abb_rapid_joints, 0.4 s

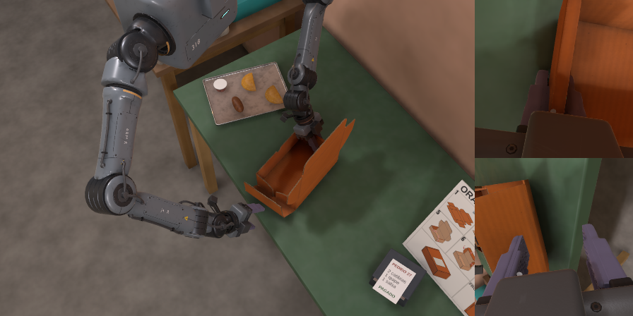R joints 47 61 -108 93 -5 13 121, 360 -228 75, 21 68 -70, -7 -70 -71, 60. L joints 30 39 -92 96 0 -54 86, 380 138 23, 48 -5 -88, -11 -99 0, 14. Torso joints 588. Base. Camera 823 -812 1618, -35 40 -85, 82 57 -7
T_ROB_R: MoveAbsJ [47.2,60.9,-108.0,93.5,-4.7,13.4,121.0], vmax, fine, tool0;
T_ROB_R: g_MoveTo 60.0;
T_ROB_L: MoveAbsJ [30.0,39.0,-92.2,96.0,0.4,-54.1,86.0], vmax, fine, tool0;
T_ROB_L: g_MoveTo 13.9;
Set_torso [587.8];
Set_base [0.0,0.0,0.0];

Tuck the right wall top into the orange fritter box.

T_ROB_R: MoveAbsJ [46.2,55.5,-105.7,95.8,-6.1,6.3,122.5], vmax, fine, tool0;
T_ROB_L: MoveAbsJ [30.3,38.8,-94.3,95.4,4.1,-53.3,84.6], vmax, fine, tool0;
T_ROB_L: g_MoveTo 11.4;
Set_base [0.2,-0.1,0.0];
